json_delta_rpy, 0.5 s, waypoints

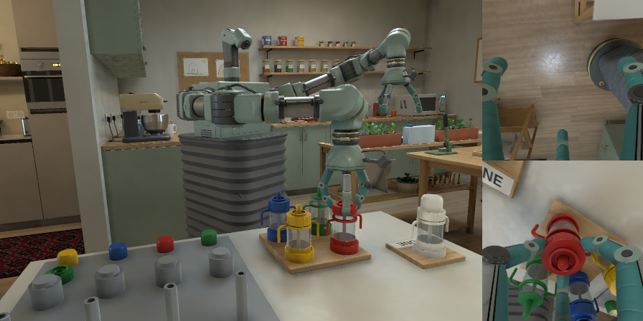R 632 -193 127, 0 0 -100, -46 -89 0, 49, tips 0 -31 146, 29 16 146, -28 17 146. L 526 340 336, 0 0 -100, 0 -100 0, 142, tips 0 82 147, 71 -41 147, -71 -41 147. Base. Camera 1006 -870 373, -72 67 -17, 68 73 -4

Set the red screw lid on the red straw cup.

{"right": {"position": {"x": -1.4, "y": 0.4, "z": -6.7}, "rotation": {"roll": -0.3, "pitch": 0.2, "yaw": -24.2}, "grip": 0.24, "thumb": {"thumb_x": 0.0, "thumb_y": 18.8, "thumb_z": -7.0}, "index": {"index_x": -26.8, "index_y": -13.2, "index_z": -12.0}, "middle": {"middle_x": 25.3, "middle_y": -14.7, "middle_z": -11.6}}, "left": {"position": {"x": 0.2, "y": 0.0, "z": 0.0}, "rotation": {"roll": 0.1, "pitch": 0.0, "yaw": 0.0}}}
